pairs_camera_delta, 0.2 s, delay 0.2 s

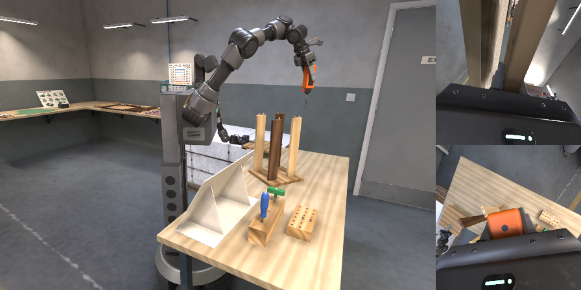R 445 -324 1152, 42 84 34, 17 30 -94, 42. L 310 -6 1946, 83 18 -53, 1 -95 -31, 17. Base. Camera 636, 1 -95 -30

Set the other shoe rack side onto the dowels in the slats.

R: position x=-1 y=-7 z=-2 rotation rx=+0.0 ry=+0.0 rz=-0.1 grip=-10 | L: position x=+0 y=-8 z=-4 rotation rx=-0.6 ry=+0.4 rz=-1.3 grip=-17 | base forward=+0 left=+0 turn_left=+0.0
